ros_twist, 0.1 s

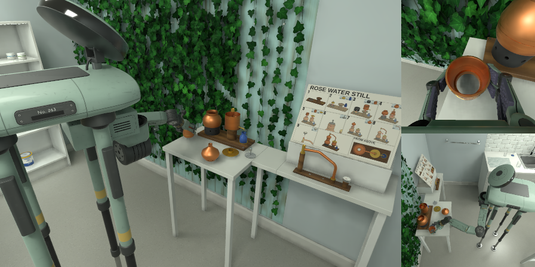R 731 391 56, 67 38 -63, 49 -87 0, 72. Base. Camera -50 -824 724, 52 73 -44, 81 -59 -2

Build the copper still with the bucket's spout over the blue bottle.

twist: {linear: {x: 0.000, y: 0.000, z: 0.000}, angular: {x: 0.00, y: 0.00, z: 0.00}}
gripper: {position: 0.064}
cmd_vel: {linear: {x: 0.000, y: 0.000}, angular: {z: 0.00}}
